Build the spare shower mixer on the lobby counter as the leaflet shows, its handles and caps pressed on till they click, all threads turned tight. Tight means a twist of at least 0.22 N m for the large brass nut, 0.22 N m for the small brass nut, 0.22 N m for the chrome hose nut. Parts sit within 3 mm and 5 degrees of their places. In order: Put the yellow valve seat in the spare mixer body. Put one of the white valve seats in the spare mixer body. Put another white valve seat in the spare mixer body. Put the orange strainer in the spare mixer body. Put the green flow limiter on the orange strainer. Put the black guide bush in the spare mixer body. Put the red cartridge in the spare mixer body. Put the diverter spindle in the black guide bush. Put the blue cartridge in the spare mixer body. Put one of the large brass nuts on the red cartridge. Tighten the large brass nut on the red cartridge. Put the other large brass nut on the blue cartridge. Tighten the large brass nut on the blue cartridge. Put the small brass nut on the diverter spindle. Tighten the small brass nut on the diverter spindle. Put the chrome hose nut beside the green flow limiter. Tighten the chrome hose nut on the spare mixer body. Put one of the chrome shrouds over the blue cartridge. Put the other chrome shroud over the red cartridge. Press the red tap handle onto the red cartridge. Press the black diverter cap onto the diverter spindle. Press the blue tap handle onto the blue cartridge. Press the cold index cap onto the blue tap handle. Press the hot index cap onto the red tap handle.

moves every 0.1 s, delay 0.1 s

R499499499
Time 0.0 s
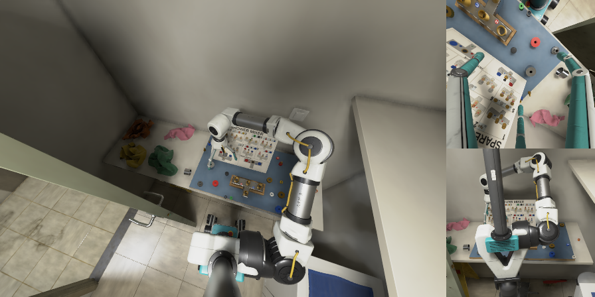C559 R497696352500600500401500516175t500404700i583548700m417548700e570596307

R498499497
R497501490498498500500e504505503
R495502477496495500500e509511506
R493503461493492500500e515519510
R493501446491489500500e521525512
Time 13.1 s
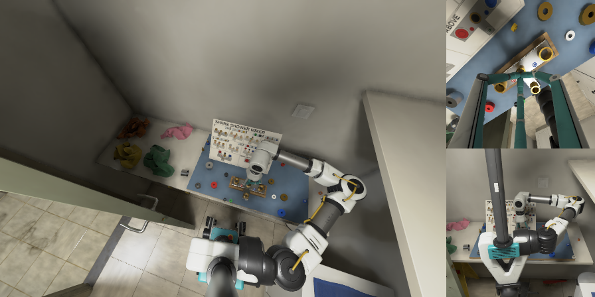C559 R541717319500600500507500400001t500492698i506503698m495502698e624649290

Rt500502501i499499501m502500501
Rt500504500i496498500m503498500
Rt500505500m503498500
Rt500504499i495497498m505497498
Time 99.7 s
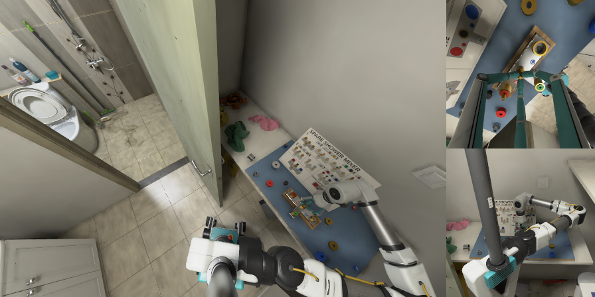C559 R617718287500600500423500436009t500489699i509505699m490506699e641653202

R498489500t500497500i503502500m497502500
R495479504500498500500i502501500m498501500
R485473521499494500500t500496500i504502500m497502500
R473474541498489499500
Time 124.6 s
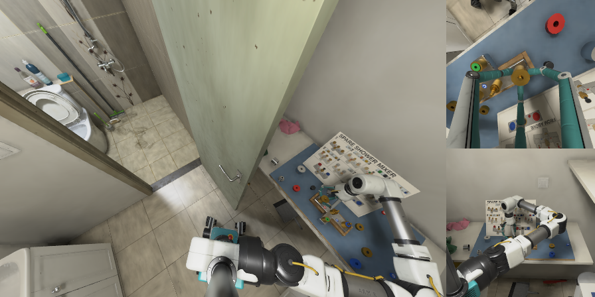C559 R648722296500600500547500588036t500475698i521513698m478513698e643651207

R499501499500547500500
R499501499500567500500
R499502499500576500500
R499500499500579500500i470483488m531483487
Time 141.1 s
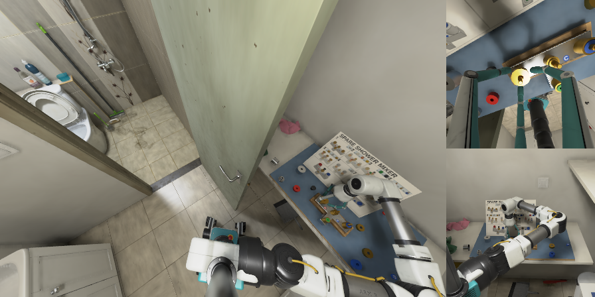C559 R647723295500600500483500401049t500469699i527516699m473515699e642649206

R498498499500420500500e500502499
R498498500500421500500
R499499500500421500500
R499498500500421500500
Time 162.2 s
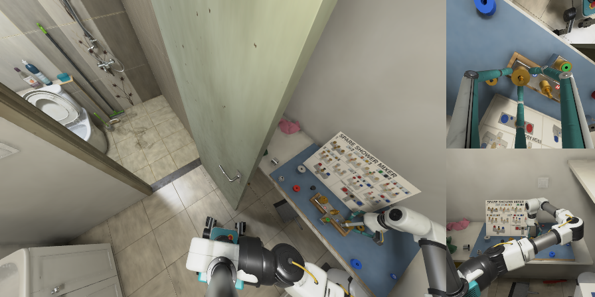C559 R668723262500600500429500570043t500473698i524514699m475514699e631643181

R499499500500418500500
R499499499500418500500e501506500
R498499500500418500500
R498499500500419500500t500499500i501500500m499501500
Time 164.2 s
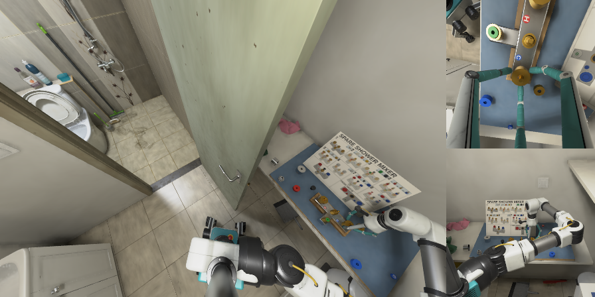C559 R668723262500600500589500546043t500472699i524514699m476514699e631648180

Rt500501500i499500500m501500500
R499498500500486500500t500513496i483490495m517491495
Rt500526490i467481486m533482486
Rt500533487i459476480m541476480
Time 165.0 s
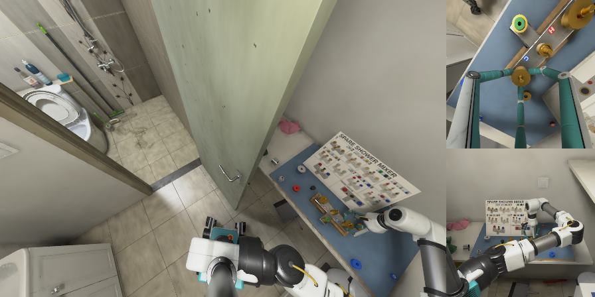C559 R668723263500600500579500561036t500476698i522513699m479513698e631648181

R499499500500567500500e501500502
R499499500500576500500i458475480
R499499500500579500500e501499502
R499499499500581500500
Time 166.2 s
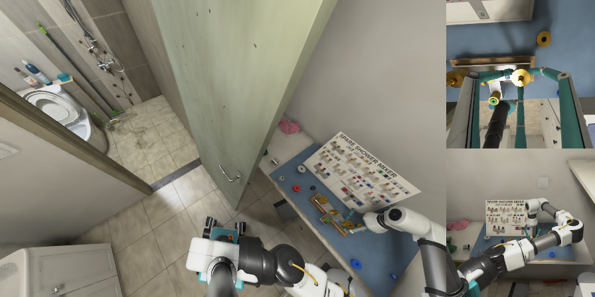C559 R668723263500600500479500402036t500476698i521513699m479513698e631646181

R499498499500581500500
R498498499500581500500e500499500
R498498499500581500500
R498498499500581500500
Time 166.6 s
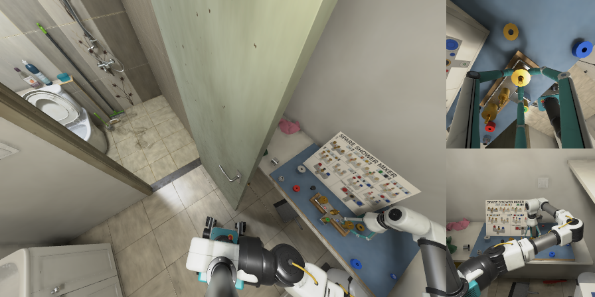C559 R668723263500600500411500453036t500476698i521513699m479513698e631645181

R498498499500581500500e500499500
R498498499500581500500
R498498499500581500500
R498498499500581500500e501496503
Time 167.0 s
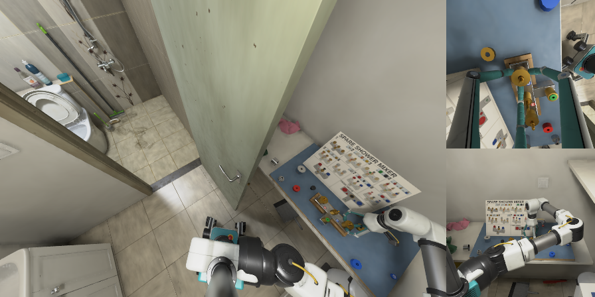C559 R668723262500600500407500538036t500476698i521513699m479513698e631644181

R498498500500582500500
R498498500500582500500t500524492i468480486m532481486e501499502
R498498500500581500500t500508498i489493497m511493497
R498498500500577500500t500499500i500501500m499500500e501499502
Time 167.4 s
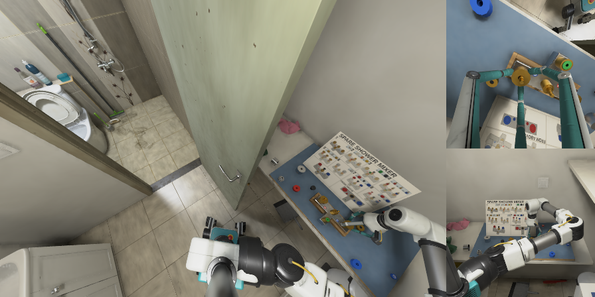C559 R668723263500600500481500598038t500475698i522513699m478513699e631642181

R498498500500559500500t500499500i501501500m499501500
R498498499500533500500t500499500i501501500m499501500
R499498500500493500500t500499500i501501500m499501500
R499498500500459500500e502505502
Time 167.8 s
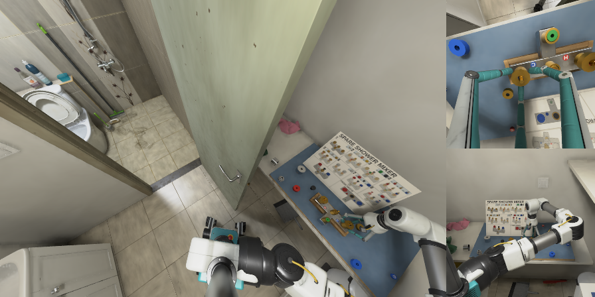C559 R668723262500600500516500599043t500473698i524514699m476515699e630641181

R499499500500435500500
R499499499500424500500e502506502
R499499499500420499500
R499499500500419499500e502507502
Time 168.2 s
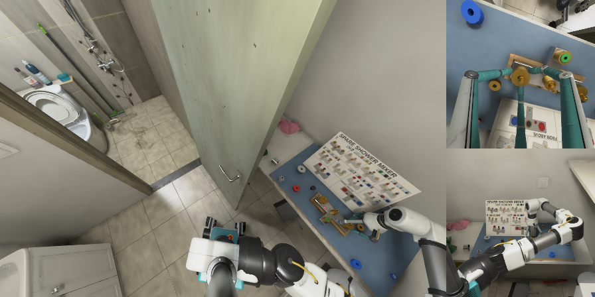C559 R668723262500600500445500584044t500472698i524514699m476515699e631642181

R499499500500418499500t500499500i502501500m498500500
R499499500500418500500t500498501e502506502
R499499499500418500500
R498498499500419500500t500498501e501507500
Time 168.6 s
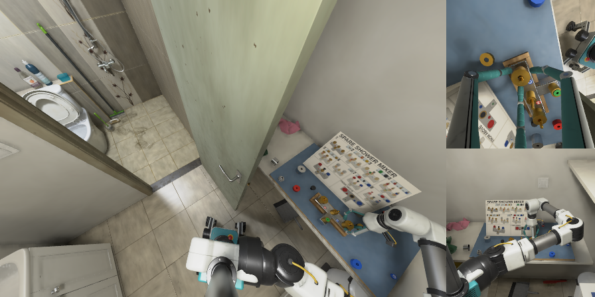C559 R668723263500600500401500511047t500470699i526515699m474515699e631644181

R498498500500419500500
R498498500500419500500
R499499500500418500500i501500500e501503501
R499499500500418500500
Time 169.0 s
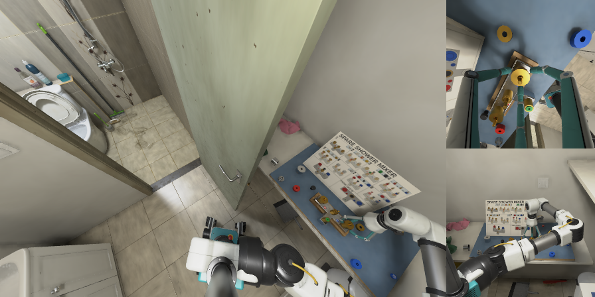C559 R668723262500600500436500423048t500469699i527515699m474515699e631645181

R499498499500418499500e501506501
R499498500500418499500
R499498500501419500500e501505501
R499499499500419500500
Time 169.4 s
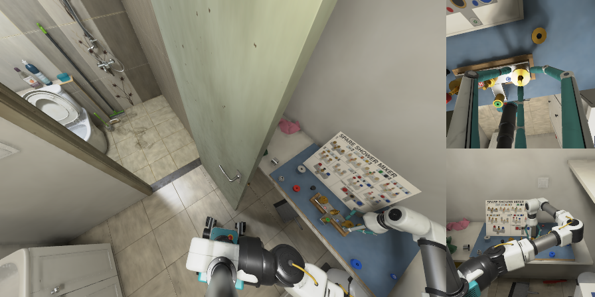C559 R668723263500600500508500400048t500469699i527515699m474515699e631646181

R499499499500419500500e501505501
R498499499500418500500
R498499500500418500500e501507500
R498499500500418500500
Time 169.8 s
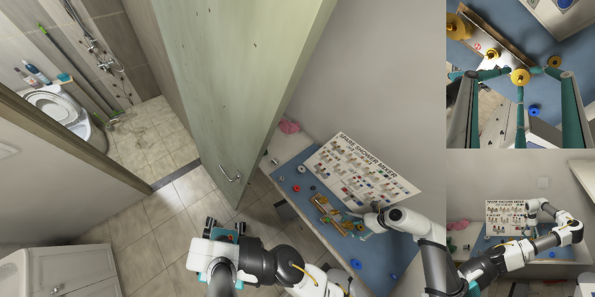C559 R668723262500600500582500443048t500469699i527515699m474515699e631647180

R499498500500418500500
R499498500500419500500t500503500i498499500m502499500e501504501
R499498500500419500500t500505500i496498500m503498500
R499499500500423500500t500505500m503498500
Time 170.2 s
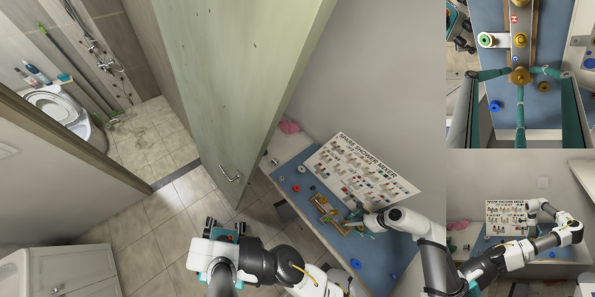C559 R668723263500600500593500537043t500473700i524514699m476514699e631648181

R499499500500443500500t500503500i496498500m503498500
R499498500500466500500t500507498i492495498m508496498
Rt500520493i476486491m524487491e501504501
Rt500532488i463478483m539479483
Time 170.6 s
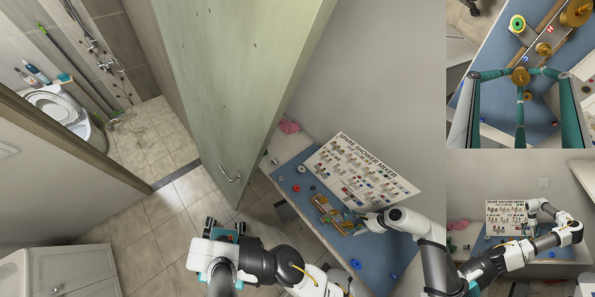C559 R668723262500600500571500570037t500476699i522513699m478512698e631647181

Ri463477482m538479482
R499498500m537479483
R499498500500504500500t500529490i464478484m536479484
R499498500500525500500i465479484
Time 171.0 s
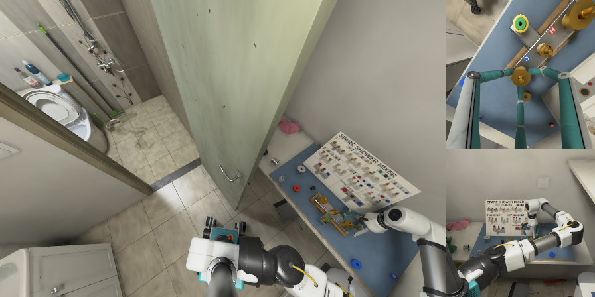C559 R668723262500600500572500570036t500476698i522513698m479512698e631648181

R499498500500548500500m535480484e501498502
R499498500500568500500t500528490m534479485
R499498500500576500500i465480485m533479485e501499502
R499498500500580500500
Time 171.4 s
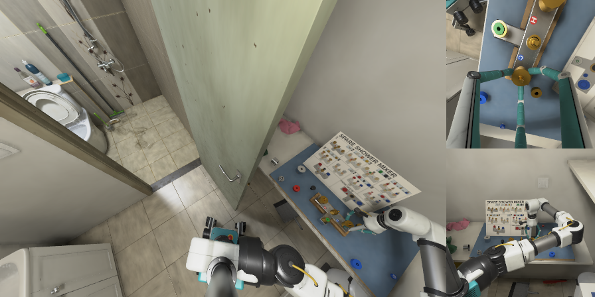C559 R668723262500600500598500518036t500476698i522512698m479513698e631647181

R499498500500581500500e501502501
R499498500500581500500
R499498499500581500500
R499498499500581500500e501497503
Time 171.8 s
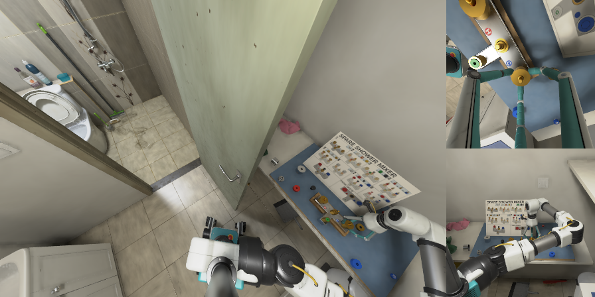C559 R668724263500600500570500428036t500476698i522512698m479512698e631647181

R499498499500581500500
R499498499500581500500e501500502
R499498499500581500500
R499498499500582500500e501500502
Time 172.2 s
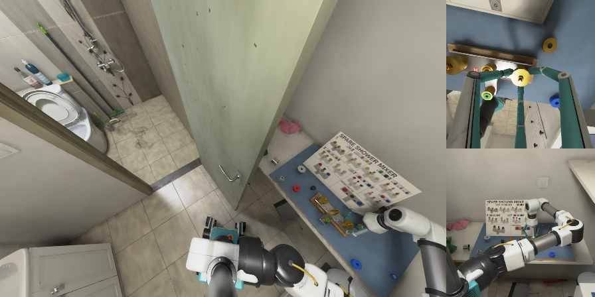C559 R668723263500600500501500400036t500476698i522512698m479512698e631646180

R499498499500582500500
R499498499500581500500e501499502
R499498499500581500500
R498498499500581500500e501499502
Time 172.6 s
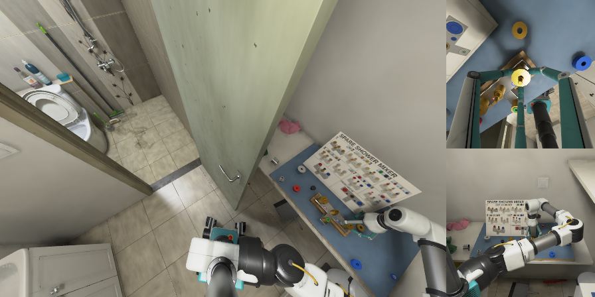C559 R668723262500600500424500435036t500476698i522513698m479513698e631645180

R498498499500581500500
R498498499500581500500i465480484m534478484e501499502
R498498499500581500500
R498498499500581500500e501499502
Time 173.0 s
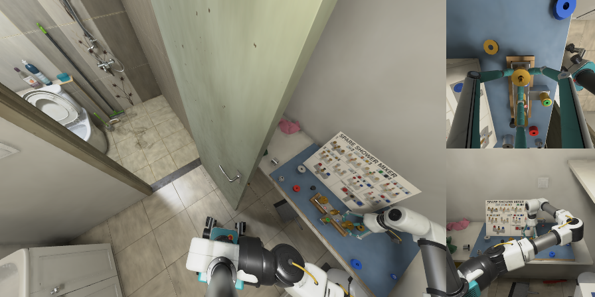C559 R668724262500600500402500517036t500476698i521513698m479512698e631644181

R498498499500581500500
R498498499500581500500i464479484m535478484e501498502
R498498499500582500500t500522493i472484489m527483489
R498498500500582500500t500507498i490494497m510494497e501498502
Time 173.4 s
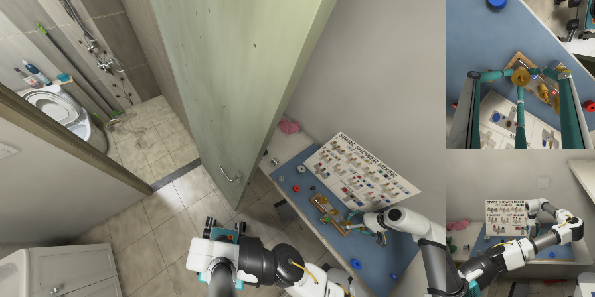C559 R668724262500600500450500587036t500476698i521513698m478512698e631643181

R498498500500578500500t500499500i501500500m499500500
R498498500500559500500t500499500i501501500m499500500
R499498500500533500500t500499500i501501500m499501500
R499498500500493500500t500498500i501501500m499501500e501504500
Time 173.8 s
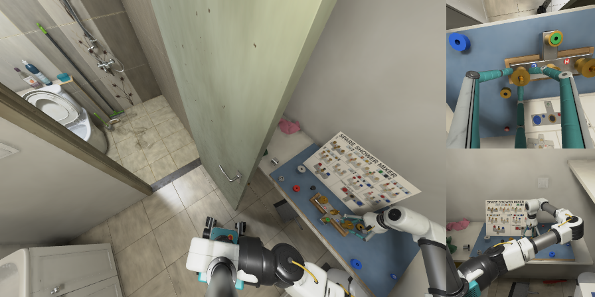C559 R668723262500600500518500598042t500473699i524514699m476514699e631641181

R499498500500460500500i501501500m498500500
R499499499500436500500i501501500m499500500
R499499499500426500500t500498500i502501500m499501500e501505500
R499499499500422500500m499501500
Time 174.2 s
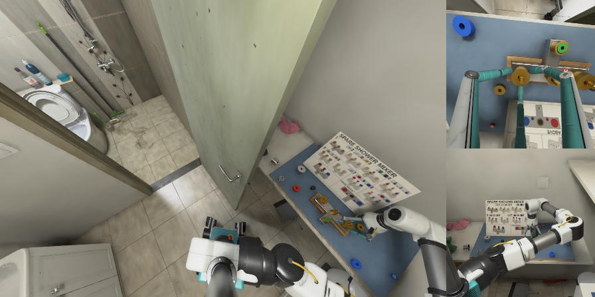C559 R668724263500600500466500594045t500471699i525515699m475514699e631642181

R499498500500421500500t500498501i501501501e501507500
R499499500500421500500i501500501m499501501
R498499500500420500500e501507500
R498499500500420500500
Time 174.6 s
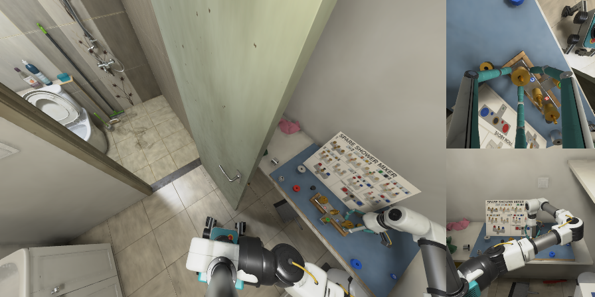C559 R668724262500600500403500526049t500469700i527515700m473516700e631644181

R498498500500420500500
R499498500500421500500e501506500
R499498500500421500500
R499499499501421500500
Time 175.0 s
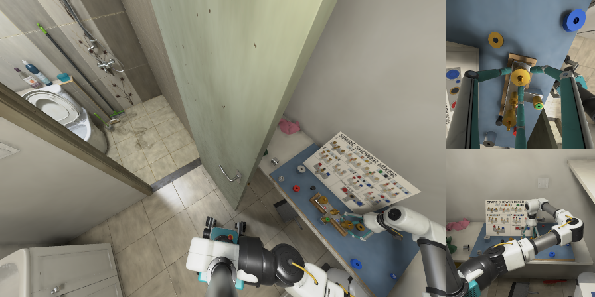C559 R668723263500600500412500453049t500469700i527515700m473516700e631645181

R499499499501420500500e500505499
R499499499501420500500
R498498500500420499500
R499498500500421499500e501504501
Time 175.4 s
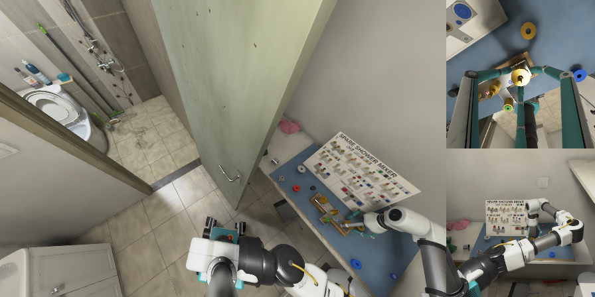C559 R668724263500600500478500402049t500469700i527515700m473516700e631646181

R498498500500421499500
R499499500500421500500e501507500
R499499499500420500500
R499499500500420500500
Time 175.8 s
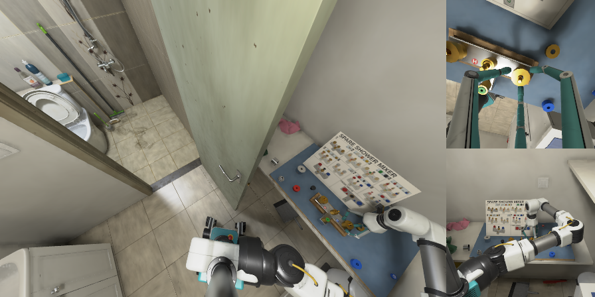C559 R668724263500600500559500419049t500469700i527515700m473516700e631647181

R499498500500420500500e501504501
R499498500500421500500
R499498500500421500500t500503500i497499500m503498500
R499499499500421500500t500505500i495498500m504497500e501504501
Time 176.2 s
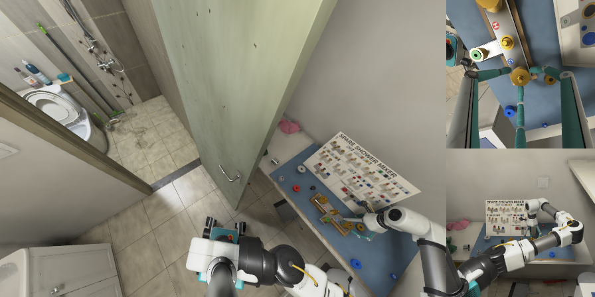C559 R668723263500600500600500492047t500470700i526515700m474515700e631647181

R498499499500424500500t500505500i495497500m504497500
R498499499500444500500t500505499i494496499m506496499
R498499500500467500500t500517494i479487492m522488492
Rt500528489i465479484m536481484
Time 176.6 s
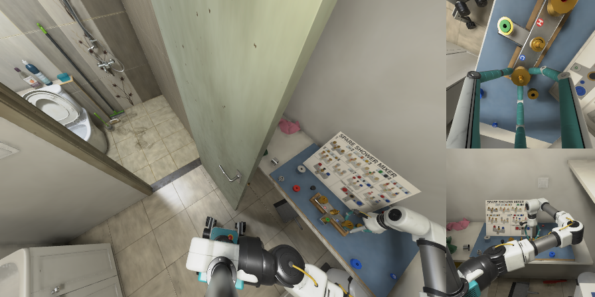C559 R668724263500600500583500556038t500475699i522514699m478512699e631648181

R499498500t500526491i467479485m534482485
Rt500522493i471481488m530484488
Rt500526491i466478484m536481484
R499498500500504500500m536482484
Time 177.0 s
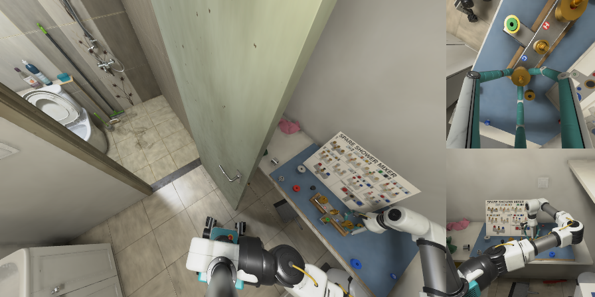C559 R668724263500600500581500559036t500476698i521513699m479512699e631648181

R499498500500522500500e501503501
R499498500500544500500i465478484
R499498500500561500500
R499498500500569500500t500527491i463479483m535480484e501499502
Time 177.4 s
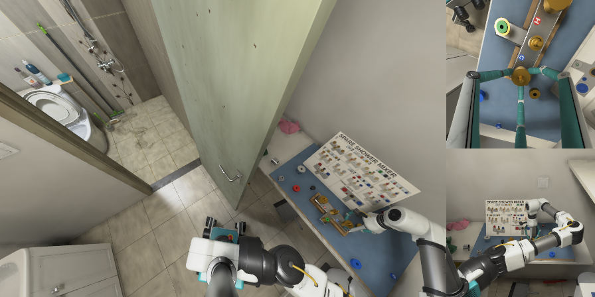C559 R668724263500600500596500528036t500476698i522512699m480513699e631648181

R499498500500572500500
R499498500500573500500e501501502
R499498500500574500500
R499498500500574500500
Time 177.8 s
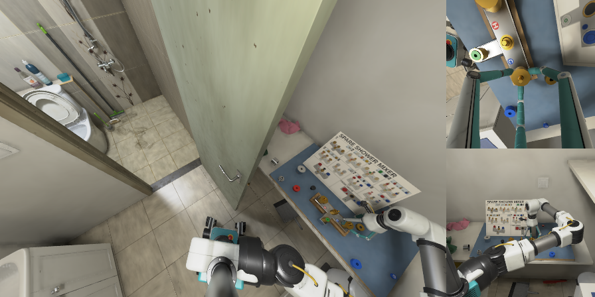C559 R668724263500600500588500452036t500476698i522512699m479512699e631647181

R499498500500574500500e501499502
R499498500500574500500
R499498499500573500500e501501502
R499498499500573500500
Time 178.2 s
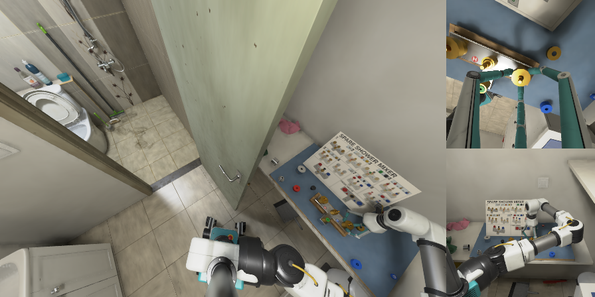C559 R668724263500600500527500404036t500476698i522512699m479512699e631646181

R499498499500573500500i463480483
R499498499500574500500e501499502
R499498499500574500500
R499498499500574500500
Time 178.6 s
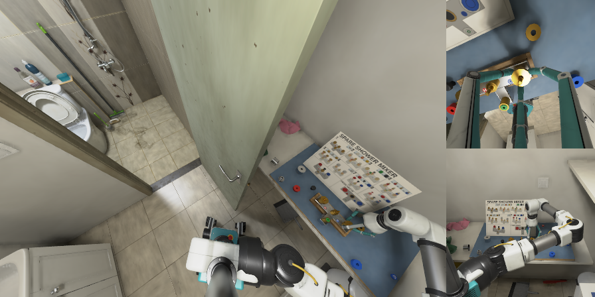C559 R668724262500600500451500413036t500476698i521513699m479512699e631645180

R499498499500574500500e501498502
R499498499500571500500
R498498499500558500500
R498498499500543500500e501501501
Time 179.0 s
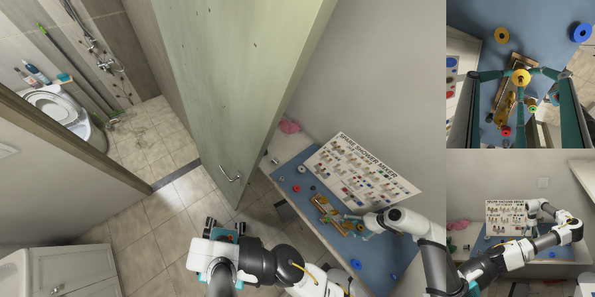C559 R668724262500600500404500471036t500476698i521513699m479512699e631644181

R498498499500531500500
R498498499500524500500
R498498499500522500500
R498498499500521500500
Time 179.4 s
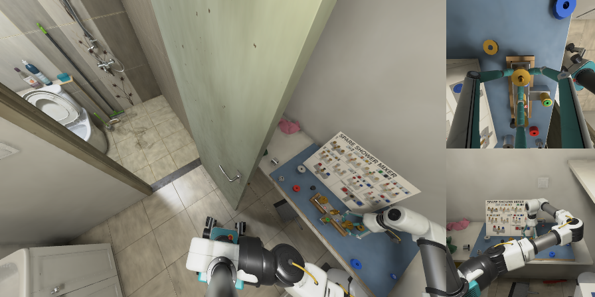C559 R668724263500600500400500502036t500476698i521513699m479512699e631644181

R498497499500521500500
R498497499500521500500
R498498499500521500500e501502501
R498498499500521500500
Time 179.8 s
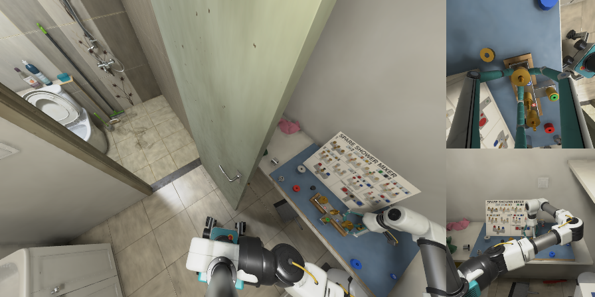C559 R668724263500600500403500525036t500476698i521513699m479512699e631644181

R498498499500521500500
R498497499500522500500
R498497499500522499500
R498497499500521499500
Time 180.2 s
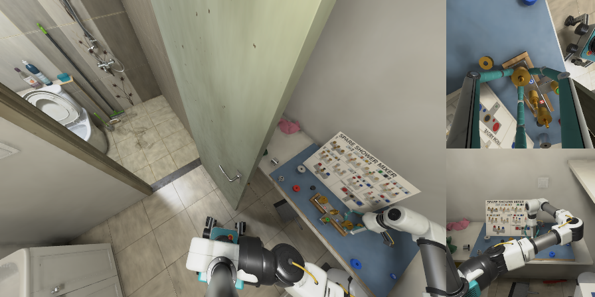C559 R668724263500600500412500547036t500476698i521513699m479512699e631644181

R498498499500521499500
R498498499500521500500e501501502
R498497499500521500500
R498497499500521500500
